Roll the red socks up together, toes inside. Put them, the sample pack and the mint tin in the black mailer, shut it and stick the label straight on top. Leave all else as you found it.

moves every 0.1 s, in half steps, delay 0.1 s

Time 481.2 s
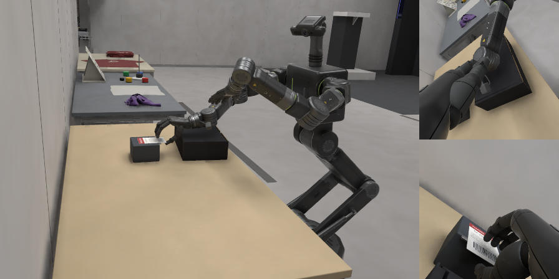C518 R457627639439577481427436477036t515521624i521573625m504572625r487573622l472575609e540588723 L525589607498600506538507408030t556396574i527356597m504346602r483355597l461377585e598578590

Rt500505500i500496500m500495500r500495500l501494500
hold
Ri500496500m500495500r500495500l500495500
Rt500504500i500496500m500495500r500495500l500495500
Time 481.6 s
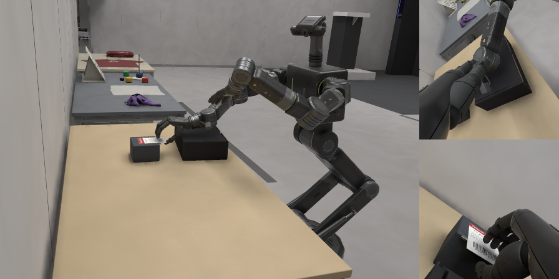C518 R457627639439577481427436477028t515525624i521569625m504568625r487568622l473569609e540589723 L525589607498600506538507408030t556396574i527356597m504346602r483355597l461377585e598578590

R503496504i500496500m500495500r500495500l500495500
Rt500503500i500496500m500495500r500495500l500495500
Rt500504500i500496500m500495500r500495500l500496500
Ri500496500m500495500r500495500l500496500
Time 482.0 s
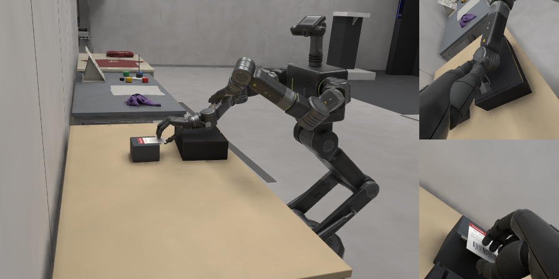C518 R457627639439577481427436477020t515529624i521564625m504562625r487562622l472564609e540588723 L525589607498600506538507408030t556396574i527356597m504346602r483355597l461377585e598578590

Rt500504500i500496500m500495500r500494500l500496500
Rt500504500i500495500m500495500r500494500l500496500
Rt500504500i500495500m500495500r500494500l500495500
Rt500499500i500495500m500500499r500495500l500495500
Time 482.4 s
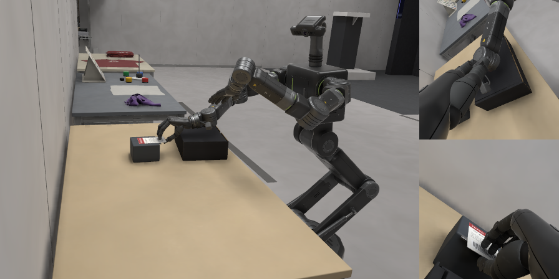C518 R457627639439577481427436477011t515533624i521559625m504557626r487555622l472558609e540588723 L525589607498600506538507408030t556396574i527356597m504346602r483355597l461377585e598578590

Ri500495500m500500499l500495500
Ri500495500
Rt500502500
Rt500507499i500499499m500499500r500499499
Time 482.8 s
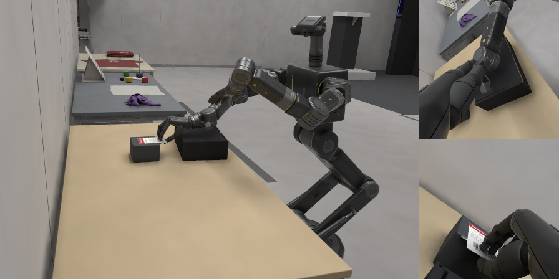C518 R457627639439577481427436477010t515530625i521554626m504557625r487552622l472553609e540588723 L525589607498600506538507408030t556396574i527356597m504346602r483355597l461377585e598578590

Rt500511497i499498498m500498499r500498499
hold
Rt501509498i500496499m500497500r501498499l500499500
Ri500496499m500498500 L500498502
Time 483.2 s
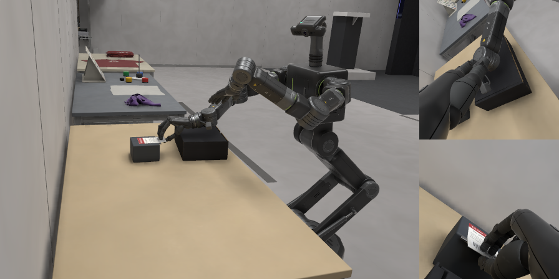C518 R457626639438577481427436477006t515534624i521554625m504556625r487552622l472553609e540588723 L525589607498600506538507408030t556396574i527356597m504346602r483355597l461377585e598578590

hold
Rt501508498m500498499r500499500
Rt501509497i500496498
Rt501510497i500495498m500497499
R500500502t501512497l501499500
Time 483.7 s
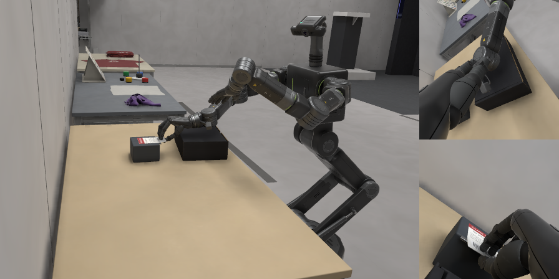C518 R457626639438576481427435477004t515535624i521553625m504556625r487551622l472552609e540588723 L525589607498600506538507408030t556396574i527356597m504346602r483355597l461377585e598578590

R498498502
R498496502
R498494502i499494498m501496498r500498499
R498494502
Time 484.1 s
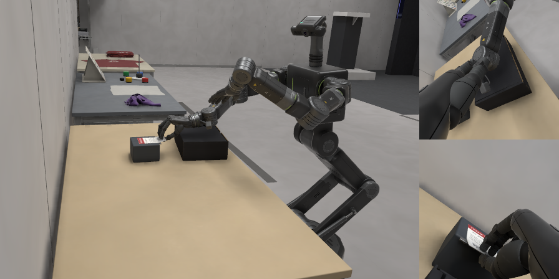C518 R457625639438576481427436477001t515538624i521553625m504555625r487552622l473551609e540588723 L525589607498600506538507408030t556396574i527356597m504346602r483355597l461377585e598578590

R498490502
R498484502
R500478502i499493498
R500478502
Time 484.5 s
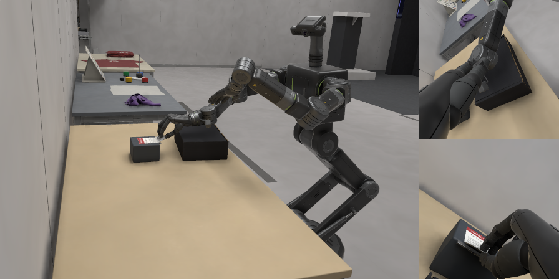C518 R457624639439577481427436477000t515540623i521552625m505553624r487551621l473551609e540587723 L524589607498600506538507408030t556396574i527356597m504346602r483355597l461377585e598578590

R503478504t502507498m500498500l500499500
hold
Rt502508497i500493497
Rm500497499l500499500
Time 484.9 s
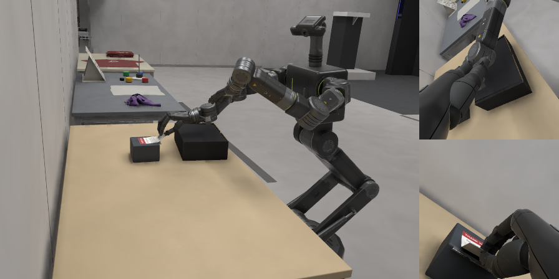C518 R457621638439577481427436477000t515540623i520551625m505553625r487550621l473550609e539586724 L525589607498600506538507408030t556396574i527356597m504346602r483355597l461377585e598578590

hold
hold
hold
hold
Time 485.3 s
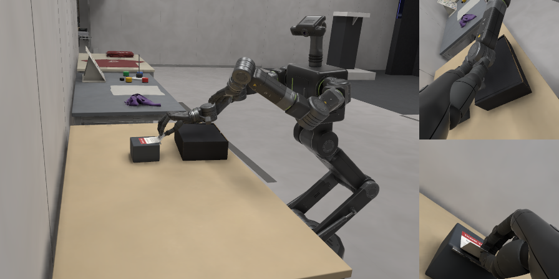C518 R457621639439577481427436477000t515540623i521551625m504552624r487550621l473549609e539586724 L525589607498600506538507408030t556396574i527356597m504346602r483355597l461377585e598578590

R501498506
hold
hold
hold
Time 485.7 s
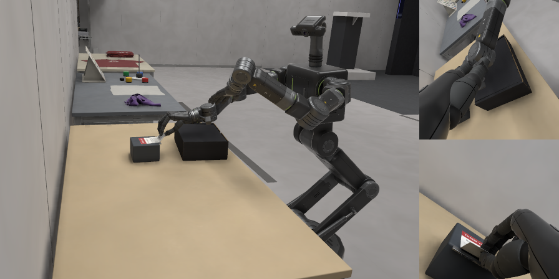C518 R457621639439577481427436477000t516540623i521551625m504552624r487550621l473549609e539586724 L525589607498600506538507408030t556396574i527356597m504346602r483355597l461377585e598578590

R501490506
R503482506498500502500
R505466507497500505500
R509458507497500509500
R513446508497500509500
